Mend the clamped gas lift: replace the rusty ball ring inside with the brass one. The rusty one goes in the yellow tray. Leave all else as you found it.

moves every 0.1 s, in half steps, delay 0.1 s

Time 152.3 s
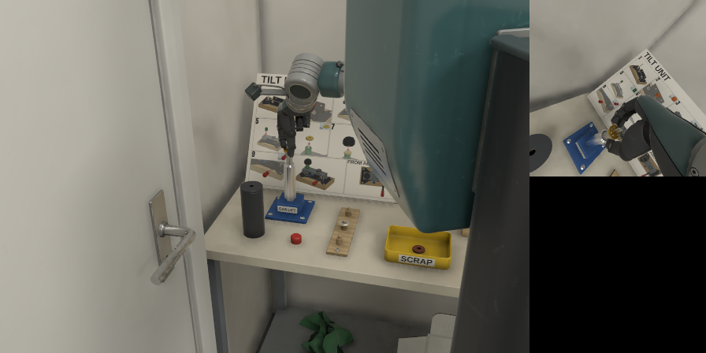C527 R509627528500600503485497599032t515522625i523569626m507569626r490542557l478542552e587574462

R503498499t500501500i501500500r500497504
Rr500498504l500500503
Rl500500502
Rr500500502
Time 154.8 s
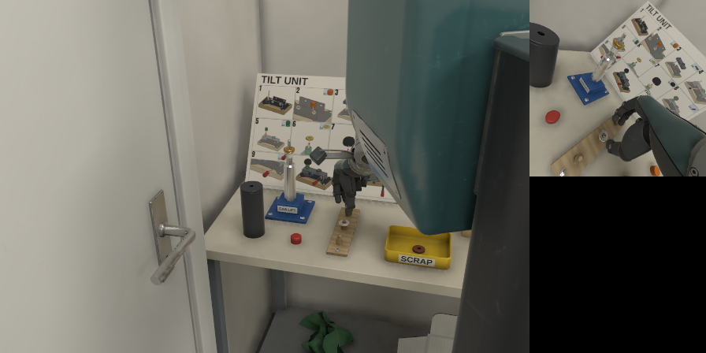C527 R538654504500600503485497599034t515522625i524571625m507571625r490540566l478540559e619587448

R498532499
R498522499500500500500
R499514497
R499506497
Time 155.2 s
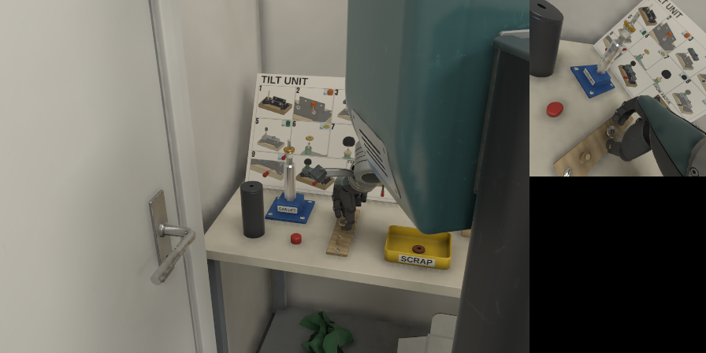C527 R538662504500600503485497599034t515522625i524571625m507571625r490540566l478540559e616590446

hold
hold
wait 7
R497500498
R496500500t500503500i500497500m499498501
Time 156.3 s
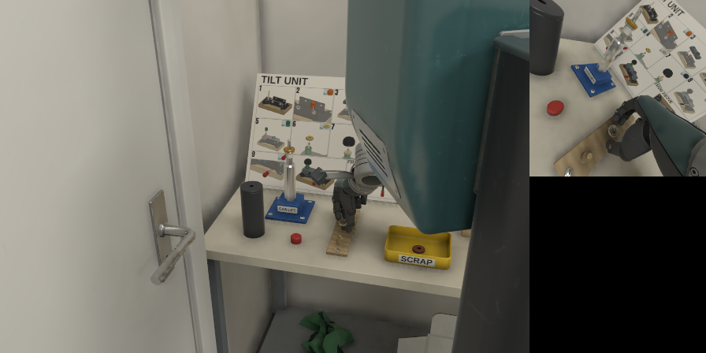C527 R538663504500600503485497599034t515522625i524571625m507571625r490540566l478540559e616590446

Rt500506500i500495500m499496501
Ri500494500m500495500
Rt500505500i500494500m500494500
Rt500505500i500494500m500494500
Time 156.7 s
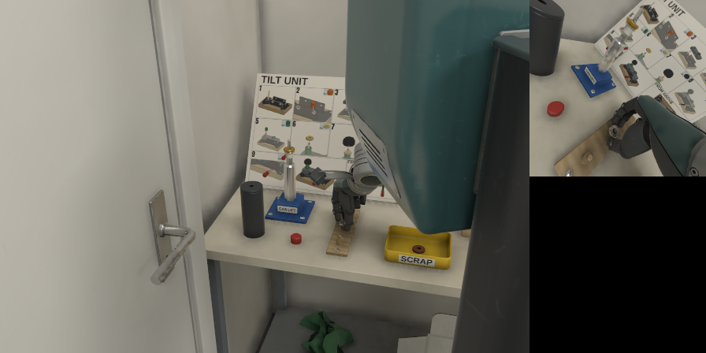C527 R538663504500600503485497599022t515528625i524565626m506566626r490540566l478540559e616590446

Rt499500500i500494500m500494500
Ri500494500m500494500
Rt500499499i500499499m500494499
Rm500494499
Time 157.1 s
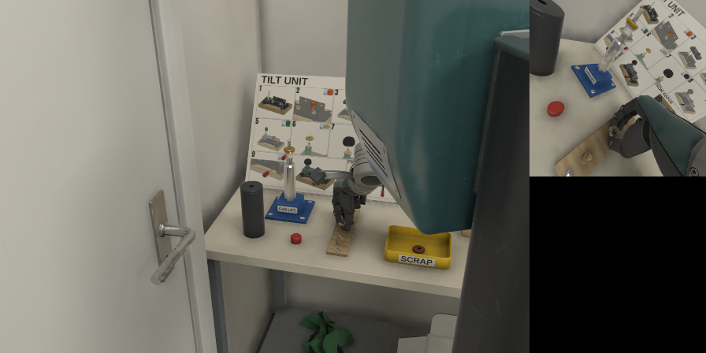C527 R538663504500600503485497599018t515527625i524560626m506560626r490540566l478540559e616590446

Rt501508498i499497499m500499499
Rt500510498i499495499r500500497l501500498
Rt500508499i499496500
Rt500506499m500498499r500500497l501500497
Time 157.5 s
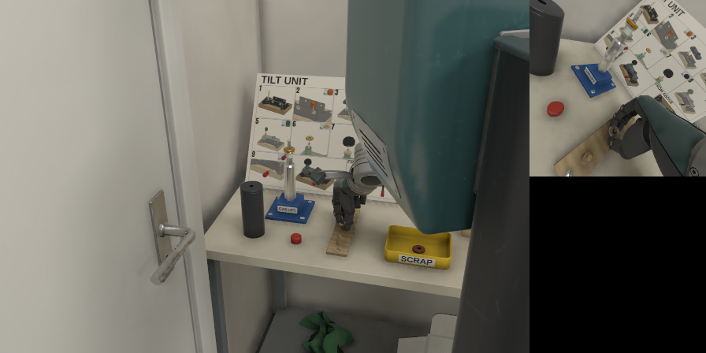C527 R538663504500600503485497599016t515528624i524560625m506560626r490540564l479540558e616590446

Rm500497499r500501498
Rt501506499i499495499r500501498l500501498
R499498497t501507499r500501498
R499494497
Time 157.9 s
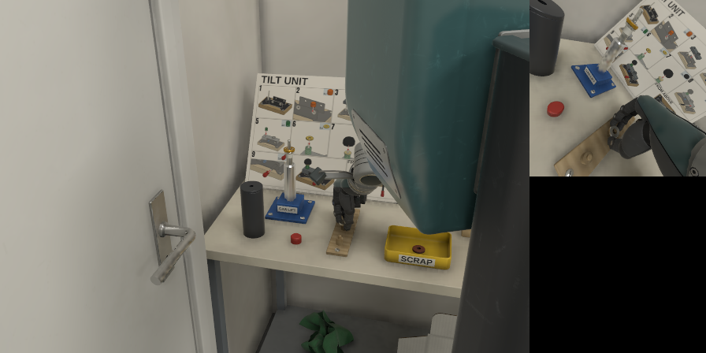C527 R538663504500600503485497599016t515528625i524560626m506559626r490541561l479540555e616590446

R499488497i499495498r500501498l500500499
R498478499
R498470499l500500499
R496454500t501508498m500497499
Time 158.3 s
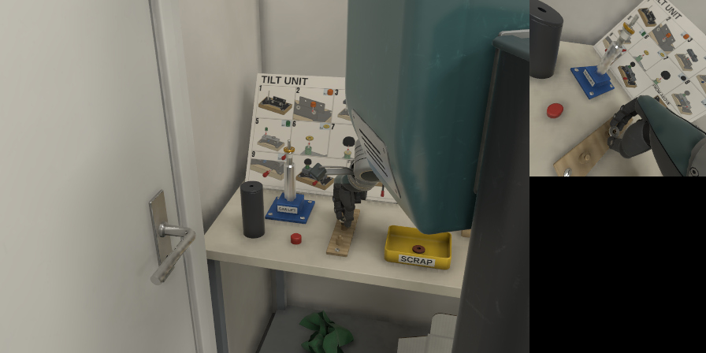C527 R538660504500600503485497599016t515528625i524559626m506559626r490542559l478541554e617590446

R494436501e511474516
R489418507e506468525
R480408513r499500499l500500499e498466529
R469406523e483466534
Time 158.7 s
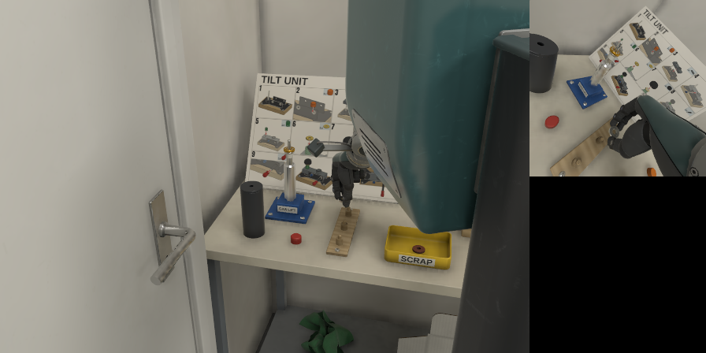C527 R537646505500600503485497599016t515528625i524559626m507559626r490542559l478541554e619585449

R460410529e470466536
R452418536i499495498e458468537
R447424542t501509498e446468537
R440432550r500501499e435468535
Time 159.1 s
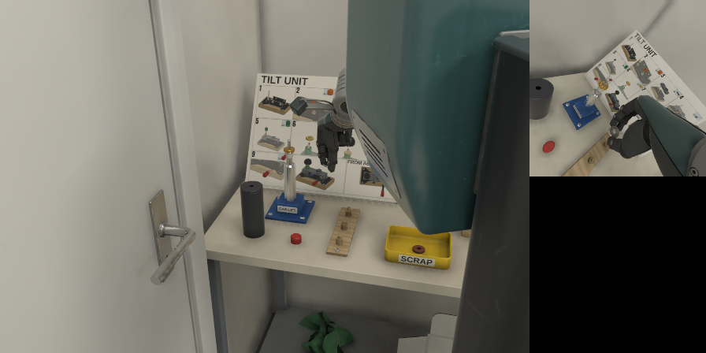C527 R528628512500600502485498599016t515528625i524559626m507559626r490542558l478541553e613578456

R435442554e428468532
R434458553e424470527
R437470550
R451490540
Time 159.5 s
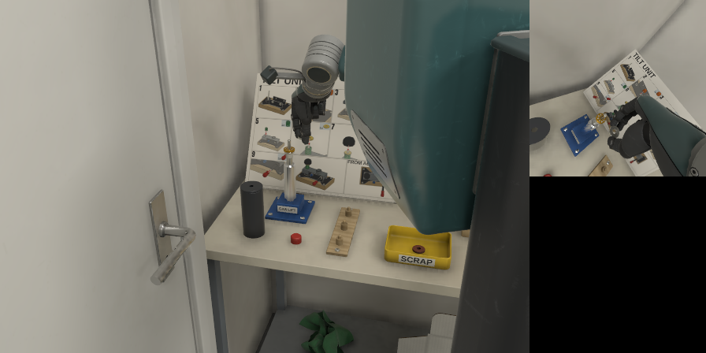C527 R515617524500600502485498599016t515528625i524559625m507559626r490543558l478541553e598571463

R468506525
R484508511
R494502501
hold
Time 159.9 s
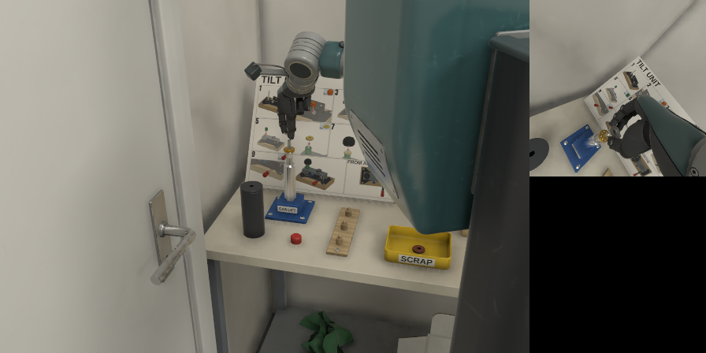C527 R509617529500600502485498599016t515528625i524559625m507559626r490543558l478541553e588569464

hold
hold
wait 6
R497500498
hold
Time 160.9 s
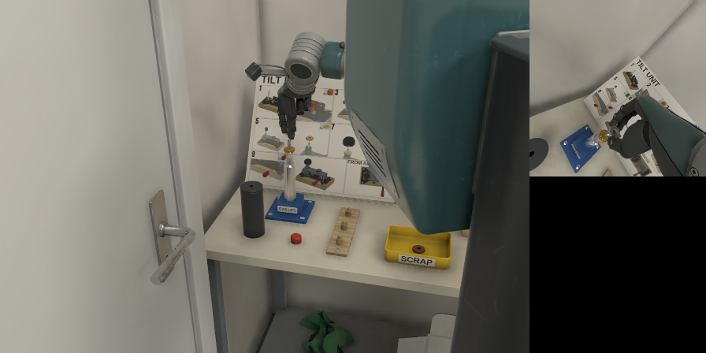C527 R509617529500600502485498599016t515528625i524559625m507559626r490543558l478541553e589570464

hold
R498498496
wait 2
R499504497
R499510497
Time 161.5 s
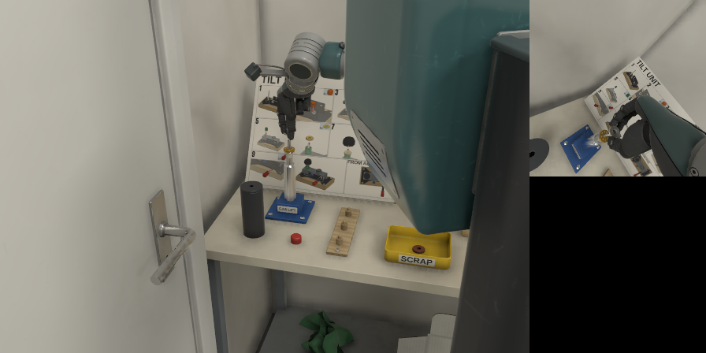C527 R509617529500600502485498599016t515528625i524559625m507559626r490543558l478541553e588570464

R499514497
R498514496
R498512496
R498510499
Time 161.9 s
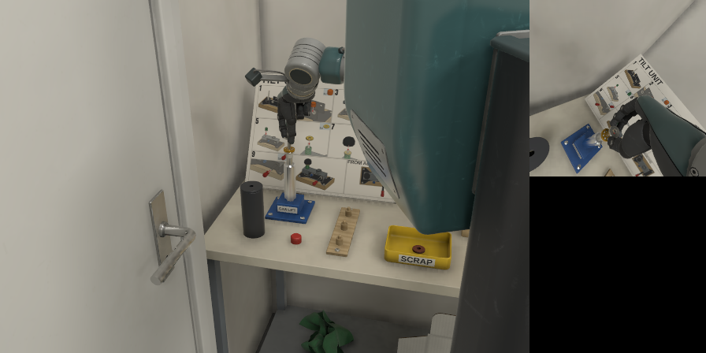C527 R509621529500600502485498599016t515528625i524559625m507559626r490543558l478541553e588571464

R498506499
R498504496
R498502496
hold
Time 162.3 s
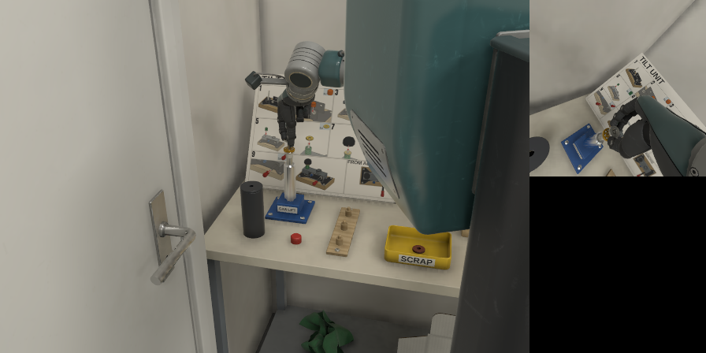C527 R509622529500600502485498599016t515528625i524559625m507559626r490543558l478541553e588571463

hold
hold
hold
R499504497
R499510497
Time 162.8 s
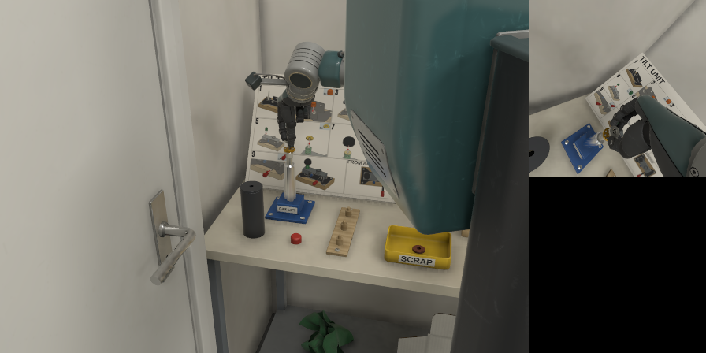C527 R509622529500600502485498599016t515528625i524559625m507559626r490543558l478541553e588572463

R499514497
R498512496
R498508496
Rt500506499i500496499m500498499
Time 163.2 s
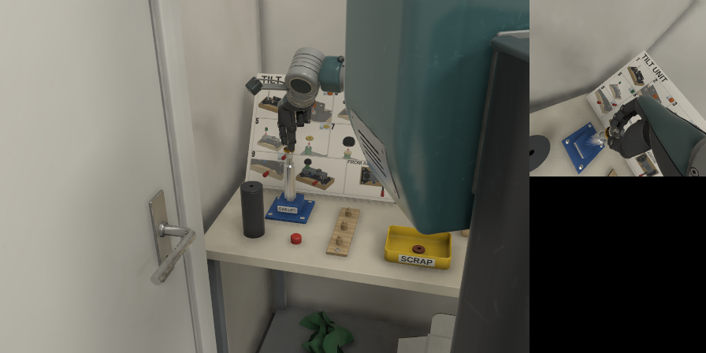C527 R509625529500600502485498599016t515528625i524559625m507559626r490543558l478541553e587573463

Rt500502500i500499500m500499500
Rt500499500i500501500m500501500
Rt500499500i499501500m500501500
Rt500498500i499502500m500502500
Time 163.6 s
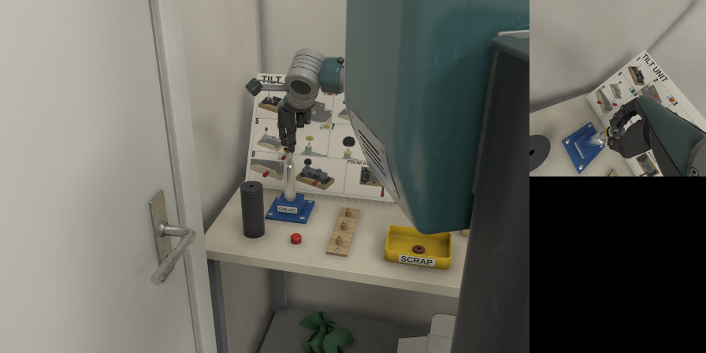C527 R509625529500600502485498599018t514527625i524561626m507560626r490543558l478541553e587573463

Rt500497500i500502500m500502500
R498498499t501495500i500507500m500507500r500499501l500500501
Rt501491499i500512499m500512499r500500502l501498503
Rt501488499i500516499m500516499r501497504
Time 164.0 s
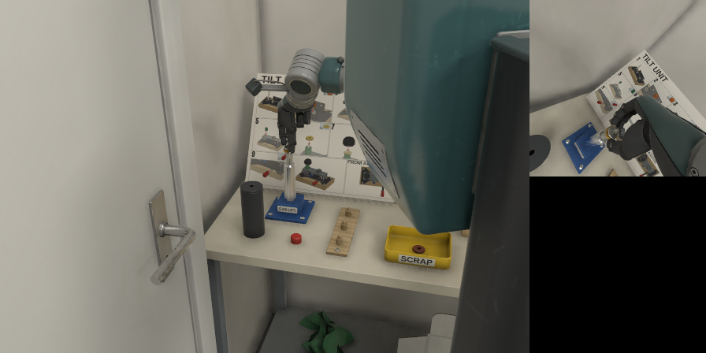C527 R509625529500600502485498599027t515523625i524566626m507566626r490542558l478540553e587573463

Rt500485500i500517500m500517500r501497504l501498503
R499496497t500485500i500516500m500516500r500498504l500500502
R499486497t500491500l500500502
R499474497
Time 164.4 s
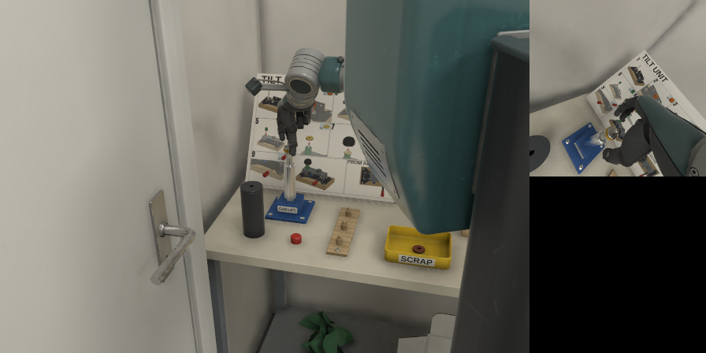C527 R509625529500600502485498599066t515506625i524587625m507587625r490539563l479538557e587573463

R498466496r500500502l501500502
R494464494
R485470483r500501501e496484507
R473480469r500501501l500501501
